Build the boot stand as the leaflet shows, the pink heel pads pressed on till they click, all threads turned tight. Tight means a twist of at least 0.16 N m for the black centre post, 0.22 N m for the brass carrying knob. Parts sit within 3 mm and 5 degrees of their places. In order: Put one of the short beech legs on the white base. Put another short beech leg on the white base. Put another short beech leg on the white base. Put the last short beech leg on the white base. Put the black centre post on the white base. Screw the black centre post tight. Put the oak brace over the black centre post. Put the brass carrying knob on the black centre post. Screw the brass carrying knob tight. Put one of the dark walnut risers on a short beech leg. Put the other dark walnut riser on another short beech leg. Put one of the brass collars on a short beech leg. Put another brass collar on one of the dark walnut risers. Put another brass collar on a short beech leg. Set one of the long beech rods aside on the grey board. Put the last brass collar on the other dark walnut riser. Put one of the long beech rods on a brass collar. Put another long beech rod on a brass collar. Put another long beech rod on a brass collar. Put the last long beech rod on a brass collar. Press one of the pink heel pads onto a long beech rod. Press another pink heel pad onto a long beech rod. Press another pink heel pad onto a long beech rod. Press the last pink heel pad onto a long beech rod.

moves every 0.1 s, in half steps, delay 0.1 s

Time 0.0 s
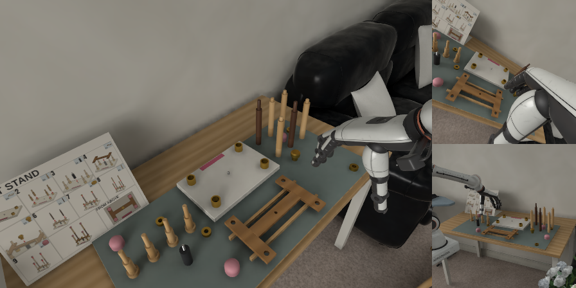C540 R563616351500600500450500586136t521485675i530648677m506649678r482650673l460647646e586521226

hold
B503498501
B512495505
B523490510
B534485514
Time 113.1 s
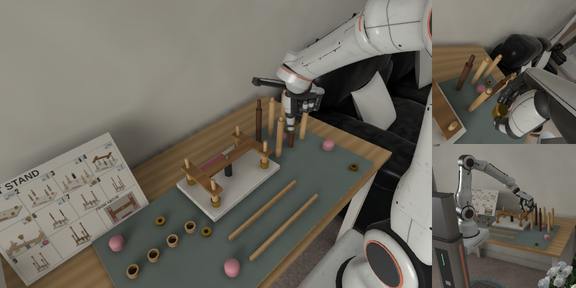C540 R553638437500600501537499593030t521540676i533591678m509590678r486560580l469559572e568521317

R479494480501462503500
R479496480499464502500
R478498482499464502500
R478500482499464502500
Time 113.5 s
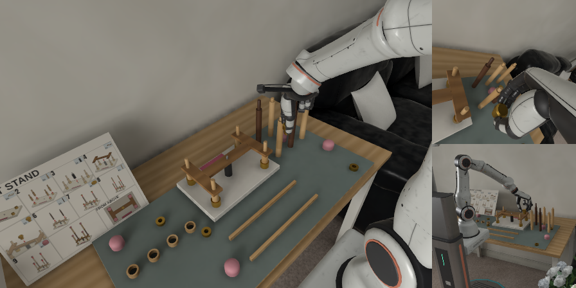C540 R548637433500600501509499600030t521540676i533591678m509590678r485561579l469559572e570520311

R480500483499466502500
R481498485500470504500
R482498488500470504500
R482498488499470502500
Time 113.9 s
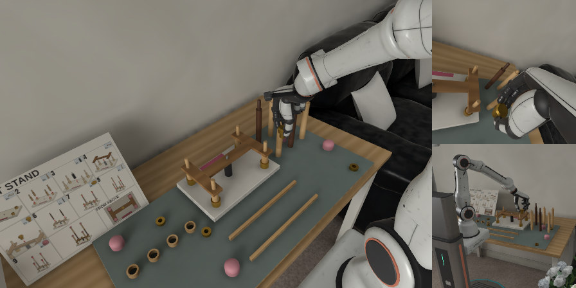C540 R544637429500600501484499599030t521540676i533591678m509590678r485561579l469559572e571520309

R480500487499470502500
R479498489499468502500
R477498488498466504500
R474498489500464504500
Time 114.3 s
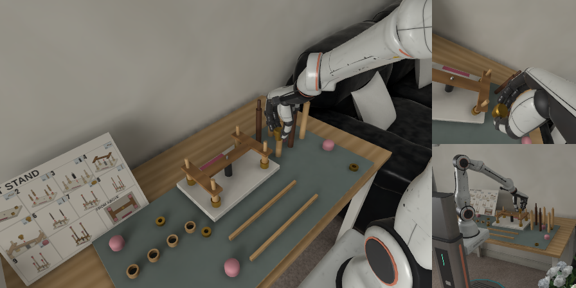C540 R540637427501600501460500592030t521540676i533591678m509590678r485561579l469559572e571520310

R474498489501464503500
R474498489499464502500
R475498491498464504500
R475498491498462504500
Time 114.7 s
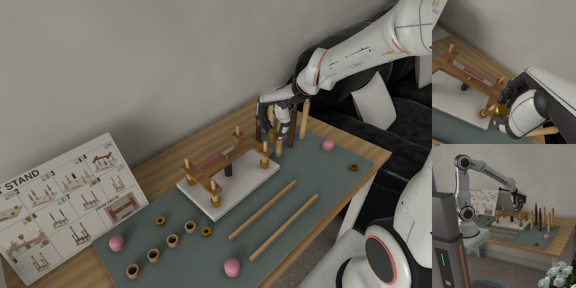C540 R534637425500600501436499577030t521540676i533591678m509590678r485561579l469559572e571521314

R475498491499462502500
R474500493499464502500
R473500495498464504500
R473500495496462503500
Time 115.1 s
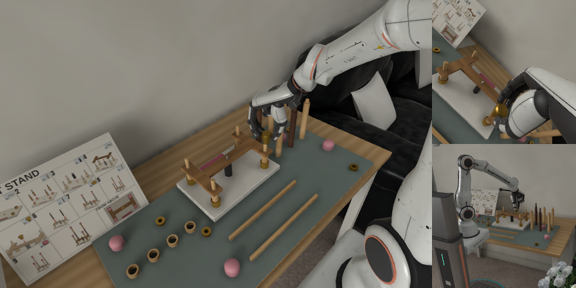C540 R528637423500600501417499556030t521540676i533591678m509590678r485561579l469559572e570522320

R473498495497462501500
R474498498499464502500
R474498498499464502500
R472498497499464502500
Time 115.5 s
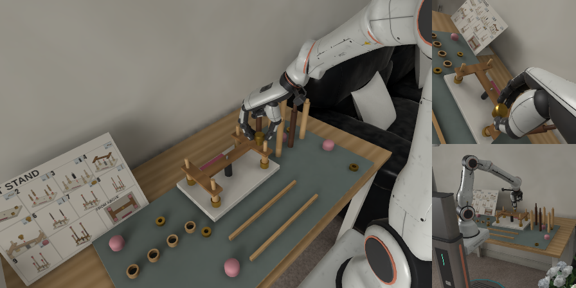C540 R523637423500600501405499530030t521540676i533591678m509590678r485561579l469559572e568524328

R471498498499462502500
R472500501497462501500
R472500501498464499500
R472498501500464500500
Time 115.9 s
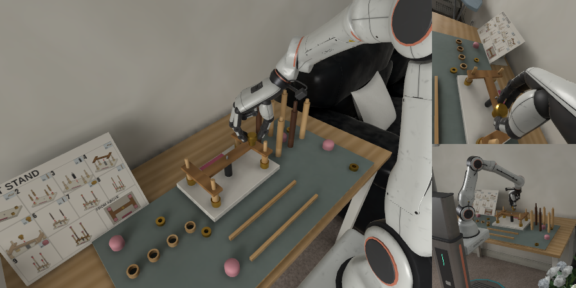C540 R517637422499600501400499504030t521540676i533591678m509590678r485561579l469559572e567526335

R472498501499462502500
R473498504497464501500
R471498503498464499500
R472498501500464500500
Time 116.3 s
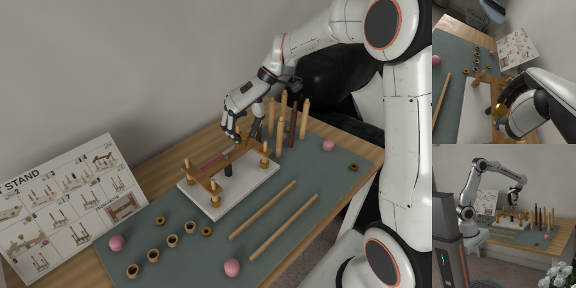C540 R511637423499600501403500476030t521540676i533591678m509590678r485561579l469559572e563530344

R472500501500464500500
R474500502500464500500
R472502501500464500500
R471508503500464500500
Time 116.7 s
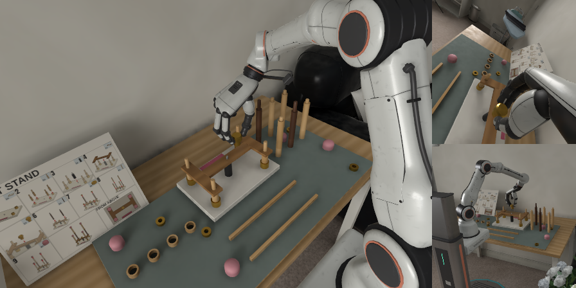C540 R504638424500600501415500447030t521540676i533591678m509590678r485561579l469559572e557537353

R471514503498462499500
R474528502498464499500
R475542500500468500500
R485546499500480500500t501514497i500495499m500491497
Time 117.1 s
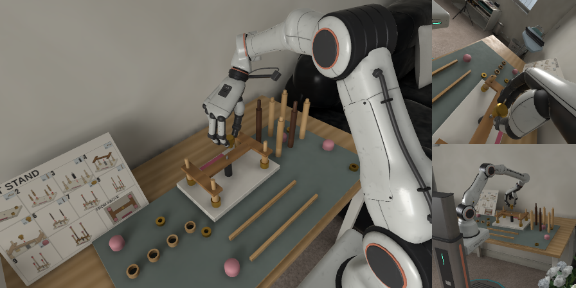C540 R497643425499600501434500425030t521540676i533591678m509590678r485561579l469559572e550545362

R494538499500492500500
R500520500
R501506498
hold
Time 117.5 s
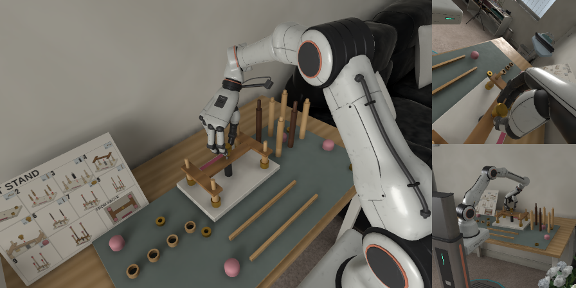C540 R496650425500600501439500421030t521540677i534591678m509590678r485561579l469559572e548548364

hold
R501504498498500504500
R502512496497500505500
R504516497
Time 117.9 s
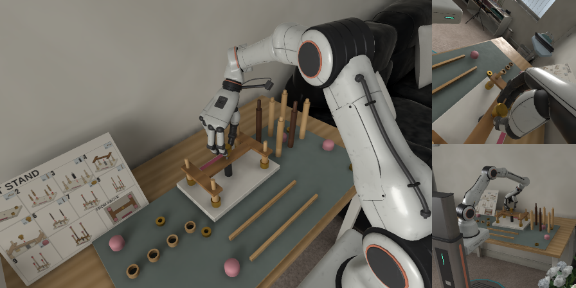C540 R495651424498600500439499421030t521540677i534591678m509590678r485561579l469559572e548549365

R501514498
hold
R501500498
hold
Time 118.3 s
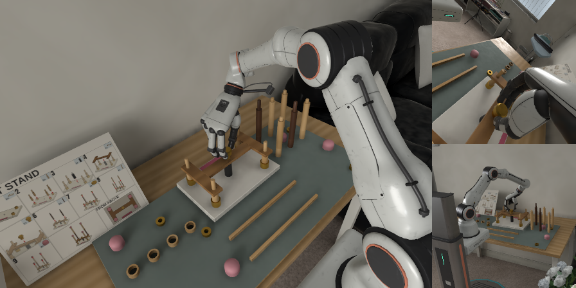C540 R496654424497600499439498421030t521540677i534591678m509590678r485561579l469559572e548549365

hold
R501498498500516500500
R502496496500538500500
R502496496502566501500
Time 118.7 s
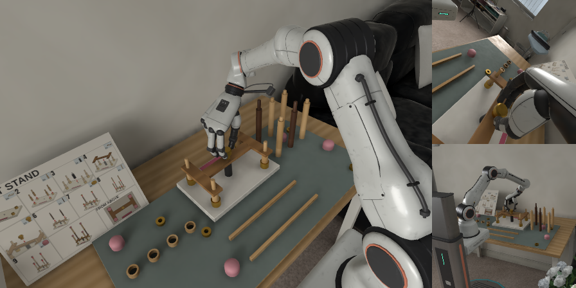C540 R496653424498600500429498430030t520540677i534591678m509590678r485561579l469559572e550547363

R502496496502590501500
R502496496501598503500t503514497m499490496
R502496496503600504500
R502496496504598502500
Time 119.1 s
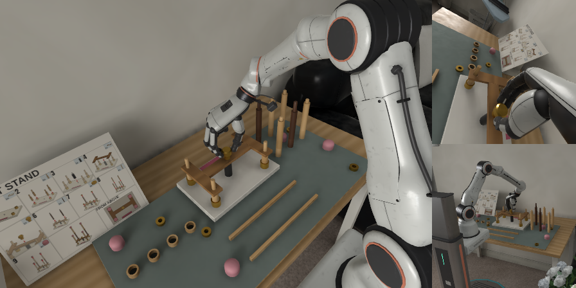C540 R495653425498600500401498485030t521539677i534591678m509590678r485561579l469559572e556537353

R500496496504592502500
R500496496504580502500
R502496496504558500500
R500496496504540500500
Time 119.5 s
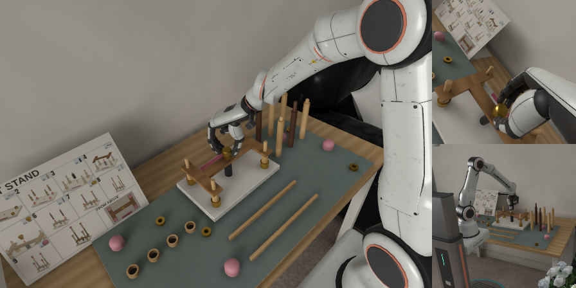C540 R496653425498600502414498551030t521540677i534591678m508590678r485561579l469559572e559527335

R500496496503532499500
R502496496501530498500
R502496496501532498500
R500498496503532499500
